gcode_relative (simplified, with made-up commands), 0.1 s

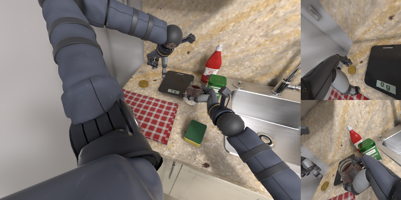R 429 408 99, -35 88 -33, 93 37 0, 55, tips 15 13 124, 20 82 125, 4 84 125, -13 86 121, -27 83 109. L 354 580 130, 0 0 -100, 1 -100 0, 75, tips 15 -2 124, 24 -92 125, 6 -92 125, -10 -40 66, -21 -39 60. Camera 84 76 491, 29 65 -70, 91 -41 0

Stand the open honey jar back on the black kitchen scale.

T1 G91 G1 X0.0 Y0.0 Z0.0 A0.0 B0.0 C0.0 S40.0
T2 G91 G1 X8.8 Y-15.6 Z10.8 A-0.1 B0.0 C-4.2 S74.9
